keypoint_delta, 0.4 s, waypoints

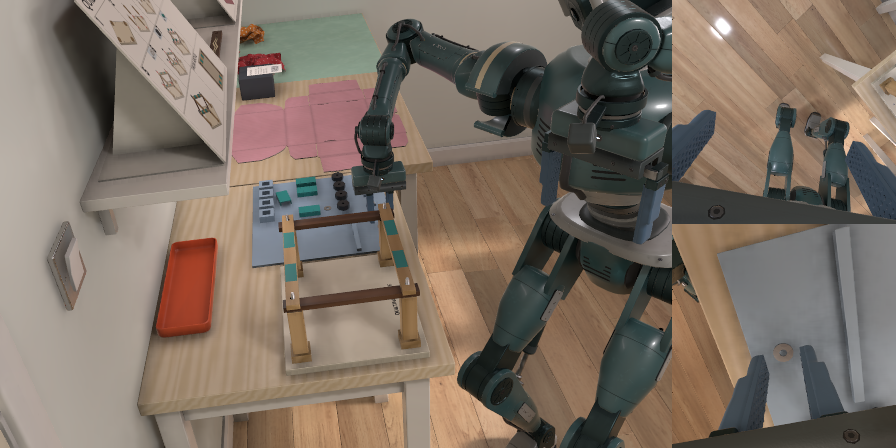R 33 806 1257, 0 100 0, -100 0 -10, 28. L 266 442 667, 0 100 0, -65 0 76, 110. Base. Camera 840, -4 55 84, 100 8 0

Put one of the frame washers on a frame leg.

R500519499499500501499500501 B500500500
